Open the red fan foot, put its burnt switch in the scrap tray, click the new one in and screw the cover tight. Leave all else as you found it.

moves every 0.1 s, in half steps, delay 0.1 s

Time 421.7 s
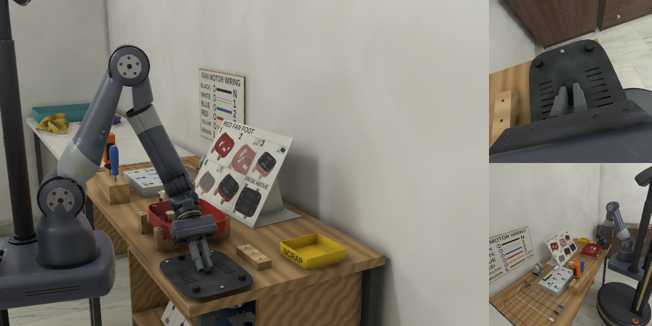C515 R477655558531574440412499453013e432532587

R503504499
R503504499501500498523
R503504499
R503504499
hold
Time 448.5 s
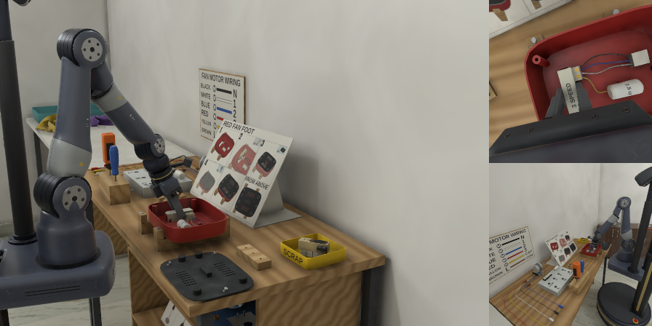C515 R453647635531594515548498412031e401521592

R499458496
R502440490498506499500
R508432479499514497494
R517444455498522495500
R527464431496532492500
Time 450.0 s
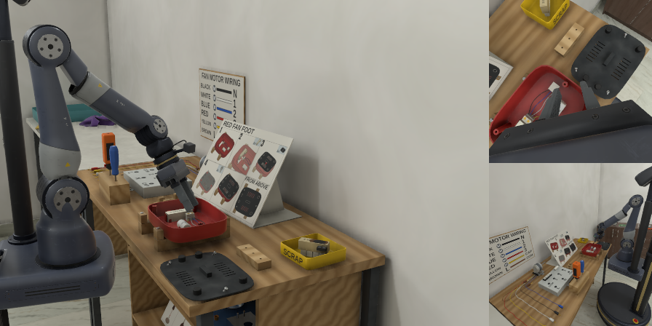C515 R467628593546586480476490403040e386519577

R521500437498536489500
R522502435498534489500
R521506437497534490500
R522510435497536490500
R522516435497536490500
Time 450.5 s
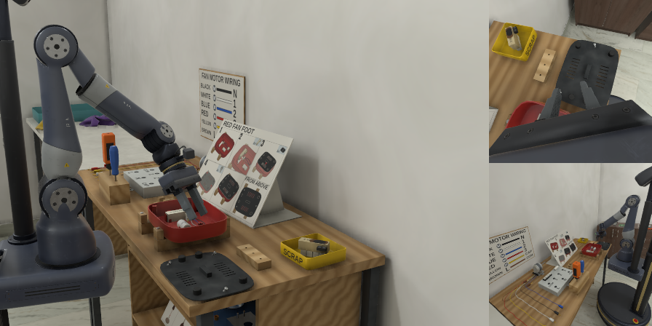C515 R473629576545581463445492417040e393519579

R520526435497534490500
R518540440497534490500
R515552448495534490500
R510562461496534492500
R505564474498530493500
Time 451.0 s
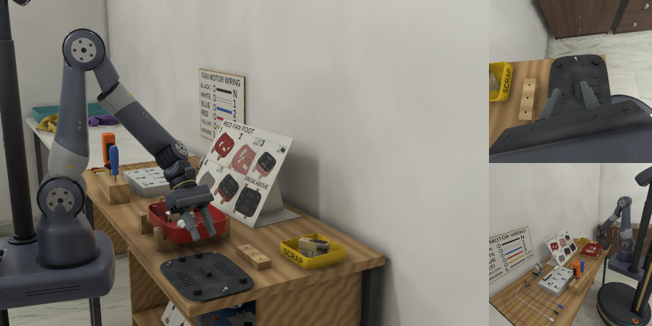C515 R477639560537576447421495439040e414524583

R502554484498522493500
R500538494498516495500
R498518499
R500506500
hold
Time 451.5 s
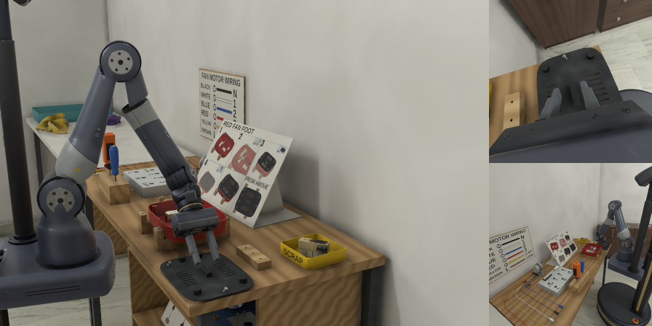C515 R478650558531574440412498452040e426529586

hold
hold
R496514499
R496528499502500501500
R496528499
R496522499502500501460
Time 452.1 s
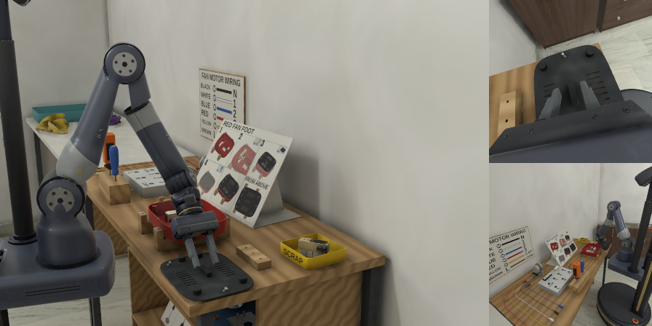C515 R477654557530575441412498452040e430531586

R498514499
hold
hold
hold
hold
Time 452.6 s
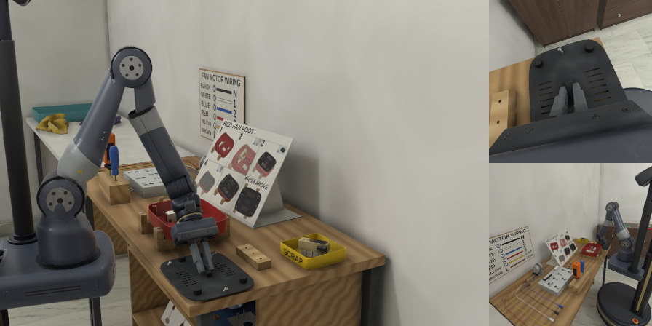C515 R477656557530575441412498452013e432532587

R497498501
R496496501
R496494501
R496494501
R498492499
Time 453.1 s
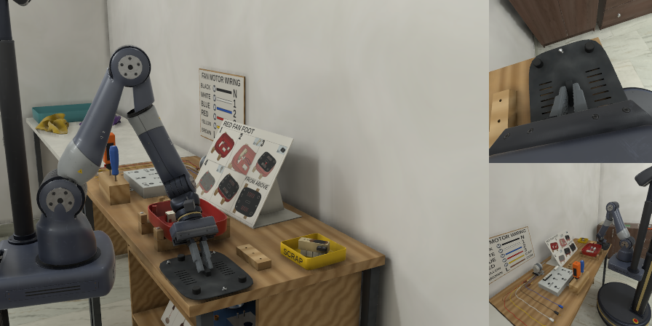C515 R477656558530575441412498452013e431532587

R498488499
R498476499
R498460499
R498442499
R498426499
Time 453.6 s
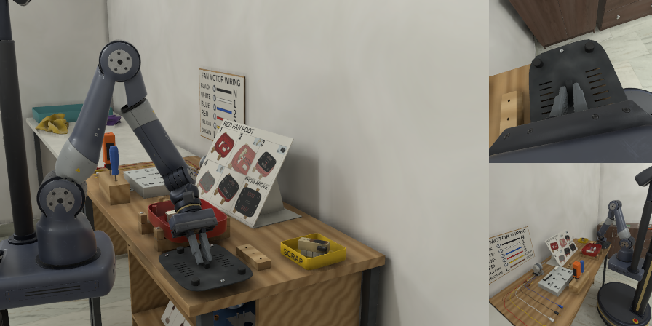C515 R476647558530575441412498452013e422527585

R497412501498500499500
R496408511
R489428543
R479458575
R474480593
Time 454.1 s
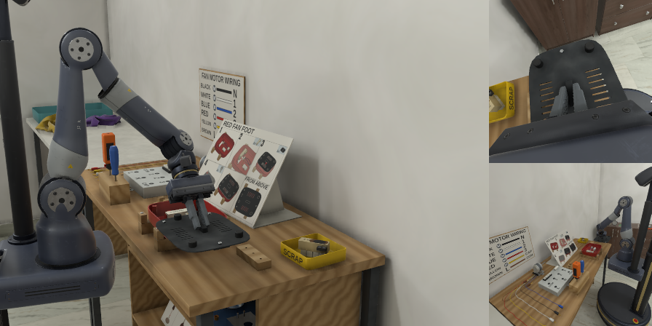C515 R474627567531574441412498452013e402521583

R472494599501500503500
R472500600
R472502599
R472502599
R472502600
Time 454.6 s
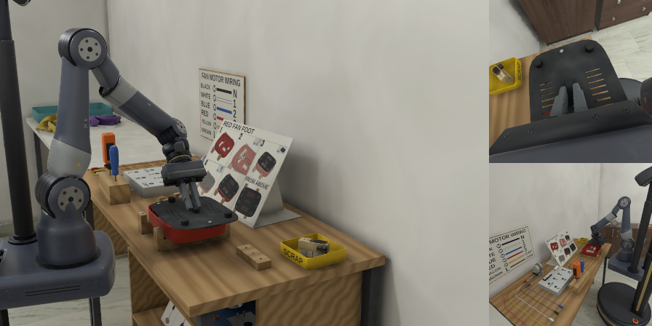C515 R467626594530575441412497452013e403522591

R472504599
R474506593
R477514581
R483522564
R490526539
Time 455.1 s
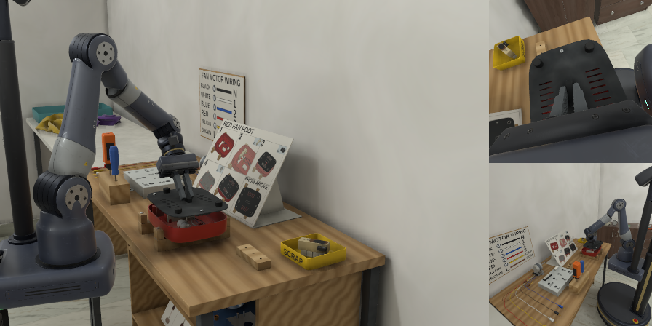C515 R461629617530574440412497452013e406526604

R496526518
R499516504
hold
hold
hold
R501502498501500498500
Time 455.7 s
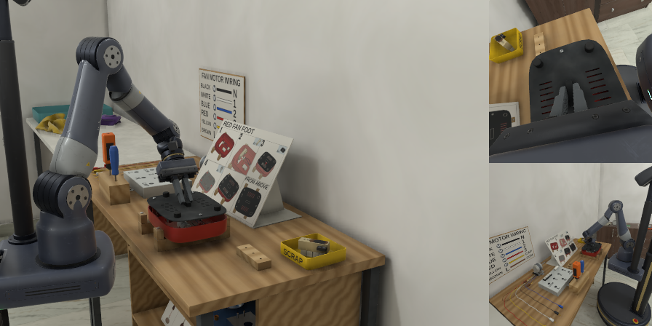C515 R460633620530575441412497452013e408527607

R500504500501500496500
R498504499
hold
hold
hold
